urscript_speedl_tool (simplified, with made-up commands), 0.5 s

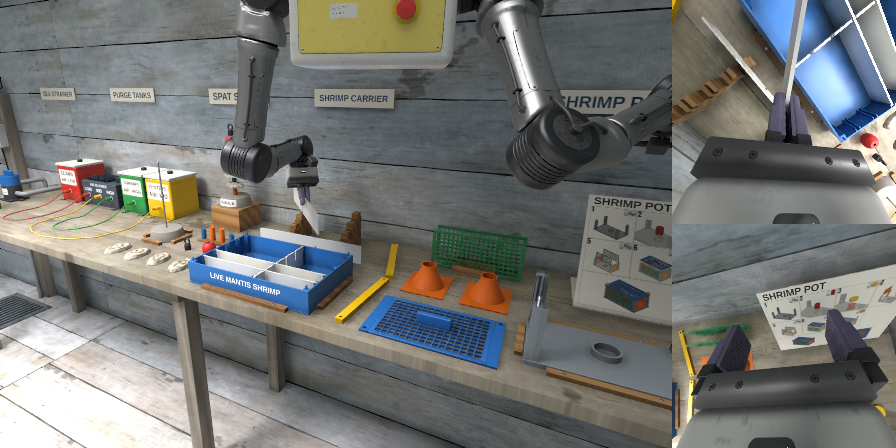R 685 124 893, 37 61 70, 88 1 -47, 94. L -97 337 1239, 13 88 -45, -96 0 -27, 3. Base. Camera 532, 0 32 95, 100 0 0

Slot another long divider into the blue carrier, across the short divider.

right: speedl(in_tool([0.000, 0.000, 0.000, 0.00, 0.00, 0.00]), a=5)
right: rq_move(0)
left: speedl(in_tool([0.042, 0.061, 0.049, -0.59, -0.01, 1.08]), a=5)
left: rq_move(254)
set_base([0.000, 0.000, 0.000])
